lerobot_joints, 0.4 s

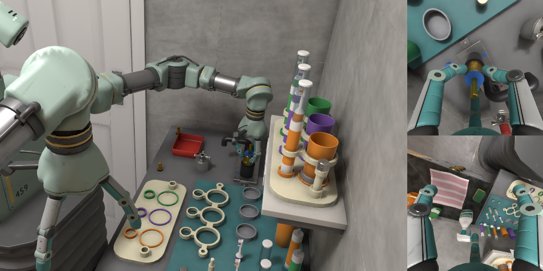R joints 122 38 -77 111 -107 140 119, 360 -163 396, 0 0 -100, 0 100 0, 142, tips 0 -82 147, 71 41 147, -71 41 147. L joints 78 73 -78 77 -128 108 159, 455 574 93, 0 0 -100, -98 -19 0, 32, tips 0 23 146, 22 -13 147, -21 -12 147. Torso joints 408. Base. Camera 669 -506 841, -28 80 -53, 93 37 7
{"right_j1.pos": 121.6, "right_j2.pos": 37.6, "right_j3.pos": -77.0, "right_j4.pos": 110.9, "right_j5.pos": -106.8, "right_j6.pos": 139.6, "right_j7.pos": 119.1, "right_grip.pos": 100, "right_thumb_x.pos": 0.0, "right_thumb_y.pos": -81.8, "right_thumb_z.pos": 146.7, "right_index_x.pos": 70.7, "right_index_y.pos": 40.8, "right_index_z.pos": 146.7, "right_middle_x.pos": -70.7, "right_middle_y.pos": 40.8, "right_middle_z.pos": 146.7, "left_j1.pos": 77.6, "left_j2.pos": 73.4, "left_j3.pos": -78.1, "left_j4.pos": 77.0, "left_j5.pos": -128.0, "left_j6.pos": 107.8, "left_j7.pos": 159.5, "left_grip.pos": 22, "left_thumb_x.pos": 0.0, "left_thumb_y.pos": 22.7, "left_thumb_z.pos": 145.6, "left_index_x.pos": 21.6, "left_index_y.pos": -12.5, "left_index_z.pos": 146.8, "left_middle_x.pos": -20.9, "left_middle_y.pos": -11.6, "left_middle_z.pos": 147.0, "t1.pos": 408.2, "forward.pos": 0.0, "left.pos": 0.0, "turn_left.pos": 0.0}

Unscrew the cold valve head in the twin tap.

{"right_j1.pos": 121.6, "right_j2.pos": 37.6, "right_j3.pos": -77.1, "right_j4.pos": 110.9, "right_j5.pos": -106.8, "right_j6.pos": 139.5, "right_j7.pos": 119.0, "right_grip.pos": 100, "right_thumb_x.pos": 0.0, "right_thumb_y.pos": -81.8, "right_thumb_z.pos": 146.7, "right_index_x.pos": 70.7, "right_index_y.pos": 40.8, "right_index_z.pos": 146.8, "right_middle_x.pos": -70.7, "right_middle_y.pos": 40.8, "right_middle_z.pos": 146.8, "left_j1.pos": 77.4, "left_j2.pos": 73.3, "left_j3.pos": -77.9, "left_j4.pos": 76.7, "left_j5.pos": -128.1, "left_j6.pos": 108.0, "left_j7.pos": 161.0, "left_grip.pos": 31, "left_thumb_x.pos": 0.0, "left_thumb_y.pos": 28.5, "left_thumb_z.pos": 146.0, "left_index_x.pos": 26.8, "left_index_y.pos": -15.9, "left_index_z.pos": 146.4, "left_middle_x.pos": -27.3, "left_middle_y.pos": -14.6, "left_middle_z.pos": 146.0, "t1.pos": 408.2, "forward.pos": -0.1, "left.pos": 0.2, "turn_left.pos": 0.0}
